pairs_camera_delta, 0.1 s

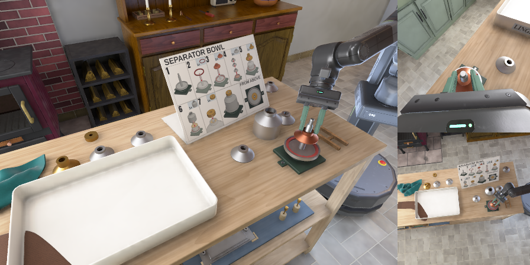R 332 -13 715, -27 96 -1, -92 -25 31, 31. Base. Camera 574, 0 -77 -64

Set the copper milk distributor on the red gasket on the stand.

position x=+1 y=+22 z=+19 rotation rx=+0.1 ry=+0.0 rz=-0.1 grip=-6
